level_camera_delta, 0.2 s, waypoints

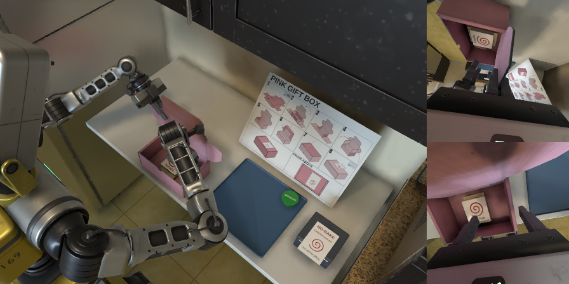R -95 988 646, 13 98 16, 76 0 -65, 87. L -169 929 805, 55 70 -44, 65 -3 76, 3. Base. Camera 1904, 0 80 60, 100 0 0

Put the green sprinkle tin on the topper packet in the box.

R584499426499500500497 L500500500500500500502 B500500500
